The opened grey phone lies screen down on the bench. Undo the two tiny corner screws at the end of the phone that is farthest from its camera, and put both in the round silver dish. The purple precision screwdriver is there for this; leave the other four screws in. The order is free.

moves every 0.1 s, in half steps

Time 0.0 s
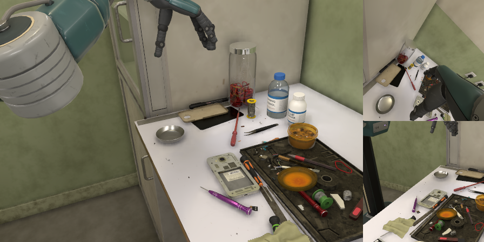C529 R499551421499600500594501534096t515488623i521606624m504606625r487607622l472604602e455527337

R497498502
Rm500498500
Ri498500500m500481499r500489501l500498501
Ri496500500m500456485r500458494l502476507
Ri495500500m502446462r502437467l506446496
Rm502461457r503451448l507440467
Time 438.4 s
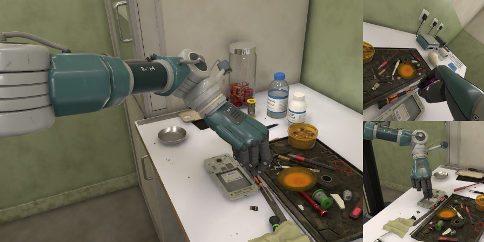C529 R530598371514599496571487431000t515540624i524555626m506555625r490541562l479540556e452529330

R500500504501604502500
R501498506501598502500
R500500504501580502500
R498500504498558501500
R496498500500524500500
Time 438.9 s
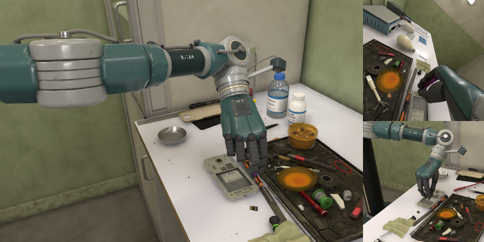C529 R531598372507599487504487401000t515540624i524555626m506555625r490541562l479540556e458536357

R496498500500498500500e500496504
R496498498500490500500
hold
hold
hold
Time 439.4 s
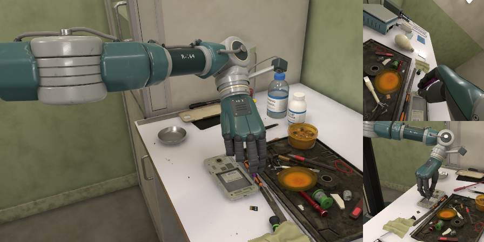C529 R530598371507599487505487401000t515540624i524555626m506555625r490541562l479540556e458535356

hold
R497502502
R497504502
R497506502
R498504501
R498504501
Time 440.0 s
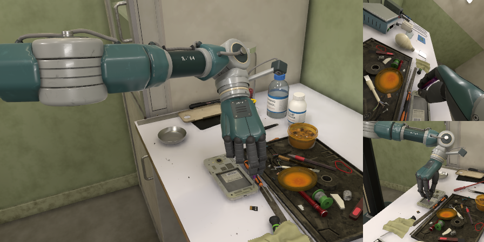C529 R530599372507599487506487401000t515540624i524555626m506555625r490541562l479540556e458536357

R497502502
R496502500
R496500500
hold
hold
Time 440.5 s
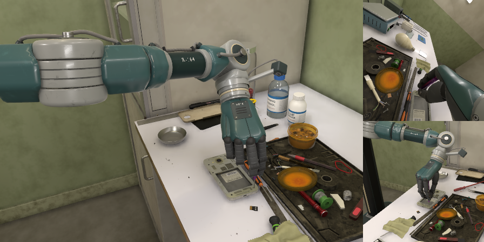C529 R530600372507599487506487401000t515540624i524555626m506555625r490541562l479540556e458537357

R496500500500496500500
R496500500500492500500
R494500499500484500500
R494502499500474500500
R494502499500454500500
